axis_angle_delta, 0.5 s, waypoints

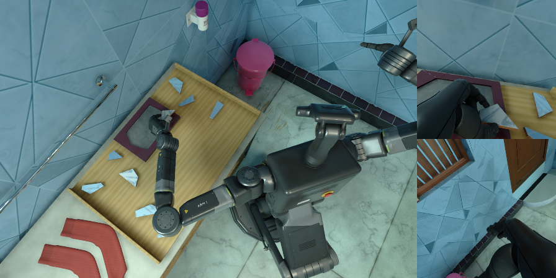R 383 -376 367, 80 -5 -59, -28 -92 -29, 96, tips 15 -12 123, 21 106 124, 4 106 125, -13 107 122, -28 104 102. L 512 478 72, 61 -43 -67, -57 -82 1, 19, tips 16 -22 125, 15 -67 126, 6 -45 65, -10 -42 57, -22 -41 52. Base. Camera -20 391 1103, 33 -8 -94, -30 -95 -3

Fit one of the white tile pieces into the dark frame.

right position: 0.0 0.0 0.0; rotation: 0.93 -0.35 -0.11 0.1
left position: 1.8 4.0 -0.2; rotation: 0.05 0.09 0.99 22.3; gripper: 0.4; thumb: 0.1 -0.8 -0.2; index: 0.1 0.8 -0.2; middle: 0.0 0.0 0.0; ring: 0.0 0.0 0.1; little: 0.0 0.0 0.0
base: 0.0 0.0 0.0
